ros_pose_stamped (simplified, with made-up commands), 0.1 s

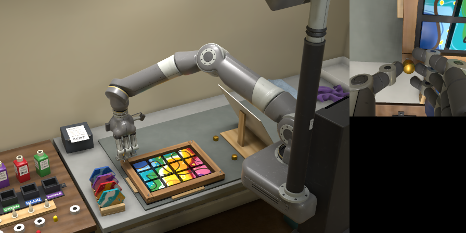R 712 258 90, 0 0 -100, -98 21 0, 20, tips 0 -20 175, 30 16 177, 0 23 179, -30 16 177. Base. Camera -825 1214 1363, 67 -53 -52, -63 -78 -1
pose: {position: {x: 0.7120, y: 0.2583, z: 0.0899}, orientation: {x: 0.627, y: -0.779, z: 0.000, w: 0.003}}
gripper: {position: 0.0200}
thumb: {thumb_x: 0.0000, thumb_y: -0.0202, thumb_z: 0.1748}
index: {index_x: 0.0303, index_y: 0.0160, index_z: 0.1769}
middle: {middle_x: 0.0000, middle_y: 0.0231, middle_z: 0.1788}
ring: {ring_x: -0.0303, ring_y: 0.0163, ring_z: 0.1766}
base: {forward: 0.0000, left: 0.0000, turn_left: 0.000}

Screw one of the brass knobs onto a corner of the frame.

pose: {position: {x: 0.7122, y: 0.2580, z: 0.0881}, orientation: {x: 0.625, y: -0.781, z: 0.000, w: 0.001}}
gripper: {position: 0.0053}
thumb: {thumb_x: 0.0000, thumb_y: -0.0143, thumb_z: 0.1728}
index: {index_x: 0.0303, index_y: 0.0163, index_z: 0.1769}
middle: {middle_x: 0.0000, middle_y: 0.0140, middle_z: 0.1762}
ring: {ring_x: -0.0303, ring_y: 0.0166, ring_z: 0.1767}
base: {forward: -0.0001, left: 0.0000, turn_left: 0.000}
